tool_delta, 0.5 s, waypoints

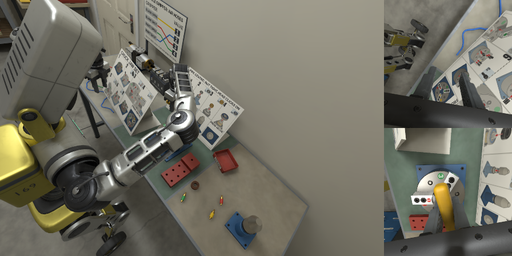R 38 599 614, 0 100 0, 58 0 81, 17. L -324 608 687, 0 100 0, 41 0 91, 43. Base. Camera 820, 17 75 63, 98 -21 0

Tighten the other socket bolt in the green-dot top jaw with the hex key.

R500499491501500498483 L500500500 B500500500
